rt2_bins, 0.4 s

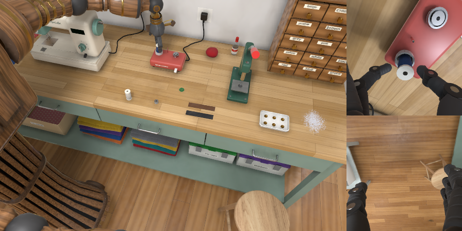R 699 -237 214, 0 0 -100, 0 100 0, 126, tips 0 -75 145, 23 74 147, 0 74 147, -23 74 147. L 374 764 99, 1 0 -100, 50 -87 1, 43, tips 0 31 145, 23 -97 134, 0 -29 146, -23 -99 132. Camera 746 -253 984, -16 55 -82, 96 27 -1

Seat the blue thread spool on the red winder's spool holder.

0 128 128 128 128 128 128 0 128 128 128 128 128 128 128 128 128 128 128 128 142 129 153 130 128 128 167 128 128 128 128 127 127 128 128 128 128 127 127
